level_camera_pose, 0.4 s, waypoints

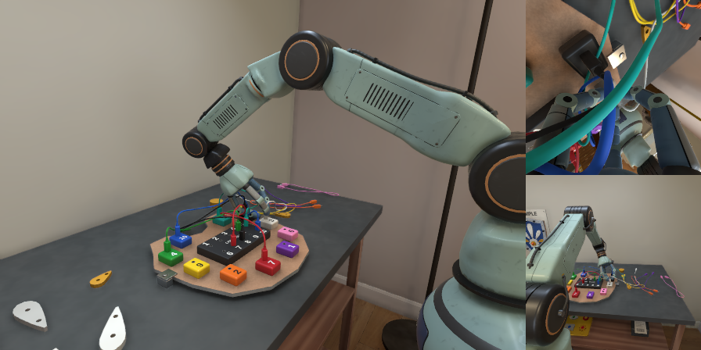R 7 321 781, 65 76 1, 76 -65 -2, 23, tips 0 -19 146, 17 10 147, -17 10 147. Base. Camera 1143, 1 27 96, 100 -3 0
R502580445565576501576435498023t500500500i500500500m500500500 B500500500

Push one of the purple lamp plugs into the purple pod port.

R499574446565576501576435498023t500499501
